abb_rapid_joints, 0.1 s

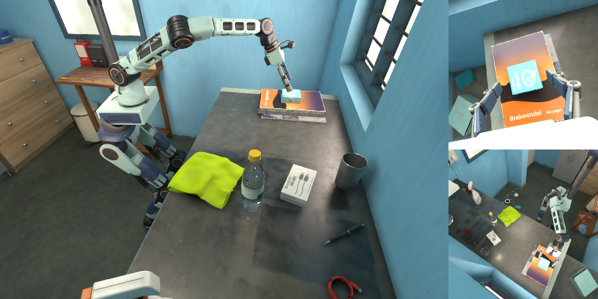R joints 20 57 57 61 116 -59 -139, 793 51 124, 50 -5 -87, -11 -99 0, 112. Torso joints 311. Base. Camera 567 -1026 614, -7 76 -64, 100 6 -3
MoveAbsJ [19.6,56.8,57.2,60.5,115.8,-58.5,-139.4], vmax, fine, tool0;
g_MoveTo 111.6;
Set_torso [310.8];
Set_base [0.0,0.0,0.0];

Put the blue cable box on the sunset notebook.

MoveAbsJ [23.0,51.3,59.3,67.1,117.7,-59.7,-137.3], vmax, fine, tool0;
